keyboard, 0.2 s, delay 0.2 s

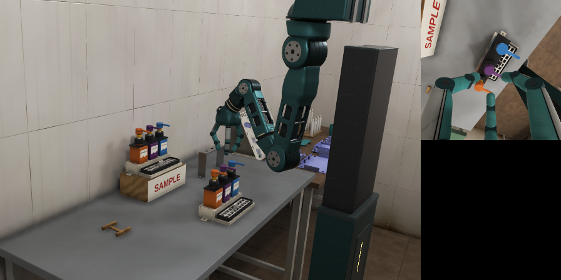R 86 458 1498, 0 100 1, 85 0 -52, 46, tips 0 -32 153, 27 16 153, -27 16 153. Base. Camera 702, 2 28 96, 100 -6 0

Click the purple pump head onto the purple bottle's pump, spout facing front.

> z23
